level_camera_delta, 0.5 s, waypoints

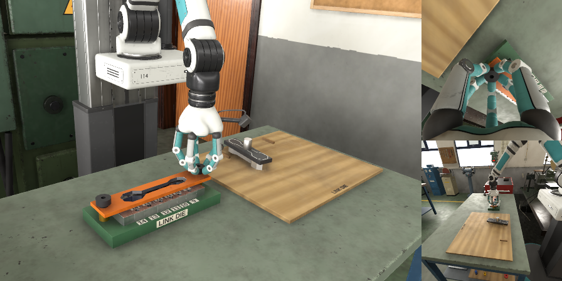R -6 381 806, 0 100 0, -83 0 -55, 23, tips 0 -20 145, 20 -6 145, 12 16 145, -11 16 145, -19 -6 146. Base. Camera 457, 2 36 93, 100 -6 0

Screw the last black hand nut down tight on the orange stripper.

R500499500500618501485t500508496i487504493m493493495r506490494l515501492 B500500500
